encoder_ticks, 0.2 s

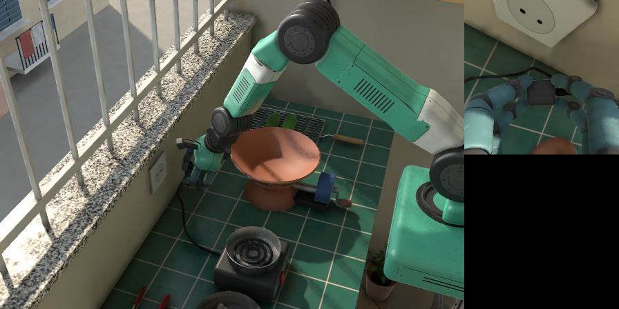R joints 7 55 101 26 -4 28, 672 -81 134, 46 -9 -88, 40 -87 30, 23, tips 19 -19 145, 18 20 145, -18 24 146, -18 -25 146. Torso joints 931. Camera 216 909 1073, 26 -74 -62, -94 -34 2
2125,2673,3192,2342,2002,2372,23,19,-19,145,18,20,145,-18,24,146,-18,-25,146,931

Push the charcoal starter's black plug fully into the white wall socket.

2131,2661,3173,2215,2060,2286,9,18,15,124,18,-29,110,-18,-28,109,-18,28,109,931
